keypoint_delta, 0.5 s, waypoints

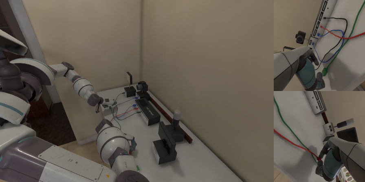R -52 768 484, 23 84 -49, 89 1 45, 0, tips 24 44 133, 27 72 135, 9 56 78. L -279 766 999, -13 80 58, -93 11 -36, 17, tips 24 -32 133, 25 -84 135, 8 -54 92. Base. Camera 805, 0 51 86, 100 1 0

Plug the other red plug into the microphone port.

R549498567523471470512483481t502510495i502490495m500500500 L500501500499500500500500500t500500500i499500500m500500500
